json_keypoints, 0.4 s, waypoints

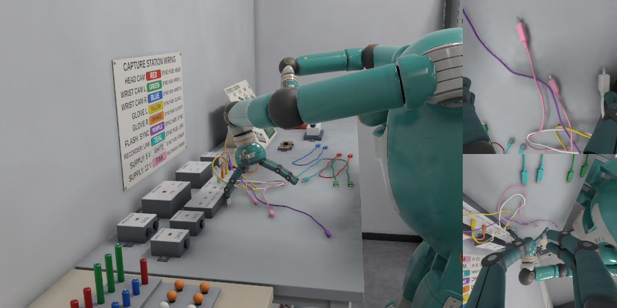R 409 -311 1001, -11 74 -67, -97 7 24, 19, tips 0 -19 145, 12 18 146, -12 17 147. L 458 -36 838, -27 0 -96, 96 0 -27, 126, tips 0 101 126, 12 -102 129, -12 -102 128. Base. Camera 208 1260 1275, 24 -94 -24, -97 -24 -3
{"right": {"points": [422.8, -399.3, 1081.2, 428.3, -312.4, 996.4, 390.4, -309.6, 1005.9], "thumb": [0.0, -18.5, 145.4], "index": [11.5, 18.1, 146.3], "middle": [-11.5, 17.4, 146.8]}, "left": {"points": [490.5, -36.3, 953.1, 528.2, -36.2, 817.8, 387.6, -35.4, 857.4], "thumb": [0.0, 101.0, 126.1], "index": [11.5, -102.1, 128.7], "middle": [-11.5, -102.4, 128.4]}, "base": [0.0, 0.0, 0.000]}

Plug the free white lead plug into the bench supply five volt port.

{"right": {"points": [423.2, -399.4, 1081.1, 428.6, -312.5, 996.2, 390.3, -309.7, 1005.9], "thumb": [0.0, -19.1, 145.3], "index": [11.5, 18.1, 146.1], "middle": [-11.5, 17.7, 146.7]}, "left": {"points": [490.8, -36.3, 947.8, 528.4, -36.0, 812.4, 387.8, -35.5, 852.3], "thumb": [0.0, 102.5, 125.0], "index": [11.5, -101.9, 128.6], "middle": [-11.5, -102.0, 128.4]}, "base": [0.0, -0.2, 0.000]}
